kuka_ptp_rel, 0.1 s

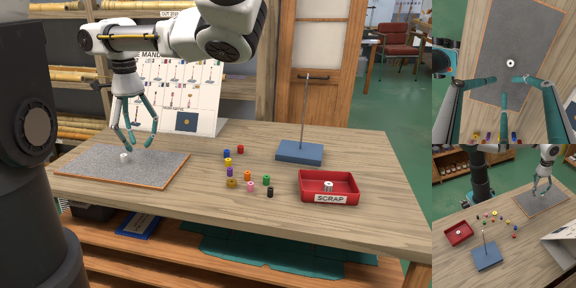R joints 49 5 -76 75 48 -88 87, 539 82 835, -1 -1 -100, 94 -35 0, 39, tips 0 -26 199, 23 13 199, -22 13 199. Torso joints 527. Camera -212 -249 1210, 89 12 -43, 13 -99 -2

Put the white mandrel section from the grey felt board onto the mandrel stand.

PTP_REL {A1 0.11, A2 -1.91, A3 -0.35, A4 -3.18, A5 0.07, A6 1.23, A7 -0.84}
GRIP(39.3)
